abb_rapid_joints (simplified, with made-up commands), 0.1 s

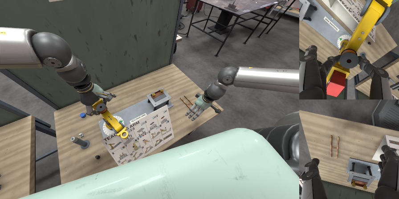R joints 102 83 -127 125 -64 -22 8, 376 -421 215, 15 -8 -99, -48 87 -14, 126, tips 0 -86 138, 23 85 140, 0 85 140, -23 84 140. L joints 120 31 -117 123 -67 16 142, 440 129 379, 1 0 -100, -80 60 -1, 34, tips 0 27 144, 23 -85 142, 0 -25 146, -23 -82 144. Torso joints 933. Base. Camera 124 -22 836, 54 -16 -83, -28 -96 0
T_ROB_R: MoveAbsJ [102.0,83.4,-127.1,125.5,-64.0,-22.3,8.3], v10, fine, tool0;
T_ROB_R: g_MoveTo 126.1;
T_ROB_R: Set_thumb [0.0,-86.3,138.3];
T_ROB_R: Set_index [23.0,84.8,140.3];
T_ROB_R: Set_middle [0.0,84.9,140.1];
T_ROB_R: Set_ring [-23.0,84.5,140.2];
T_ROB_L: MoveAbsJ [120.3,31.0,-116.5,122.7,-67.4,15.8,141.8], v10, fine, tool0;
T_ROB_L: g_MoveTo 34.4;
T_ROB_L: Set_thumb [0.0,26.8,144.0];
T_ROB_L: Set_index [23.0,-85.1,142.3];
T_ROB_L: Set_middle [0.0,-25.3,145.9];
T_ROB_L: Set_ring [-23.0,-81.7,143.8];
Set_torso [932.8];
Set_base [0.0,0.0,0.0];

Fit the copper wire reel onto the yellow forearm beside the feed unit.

T_ROB_R: MoveAbsJ [102.0,83.5,-127.1,125.5,-64.0,-22.3,8.3], v10, fine, tool0;
T_ROB_R: Set_thumb [0.0,-86.6,138.2];
T_ROB_R: Set_index [23.0,85.2,140.0];
T_ROB_R: Set_middle [0.0,84.8,140.1];
T_ROB_R: Set_ring [-23.0,85.1,140.4];
T_ROB_L: MoveAbsJ [120.3,31.0,-116.5,122.8,-67.4,15.8,141.8], v10, fine, tool0;
T_ROB_L: g_MoveTo 19.5;
T_ROB_L: Set_thumb [0.0,-1.4,132.4];
T_ROB_L: Set_index [23.0,-85.0,142.4];
T_ROB_L: Set_middle [0.0,16.9,124.9];
T_ROB_L: Set_ring [-23.0,-81.4,143.9];
Set_base [-0.1,0.1,0.0];
